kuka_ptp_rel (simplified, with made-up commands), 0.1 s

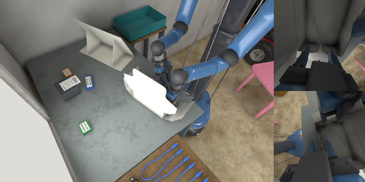R joints -14 9 97 28 -98 -70, 474 -7 975, 1 49 -87, 100 0 0, 35. L joints -16 20 80 -1 -99 -70, 542 89 937, 2 1 -100, -100 -8 -2, 65. Torso joints 802. Base. Camera 1009 318 1720, -39 -44 -81, -74 67 0

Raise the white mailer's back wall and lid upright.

R: PTP_REL {A1 2.87, A2 -0.10, A3 1.46, A4 -0.39, A5 -0.35, A6 4.11}
R: GRIP(43.0)
L: GRIP(66.3)
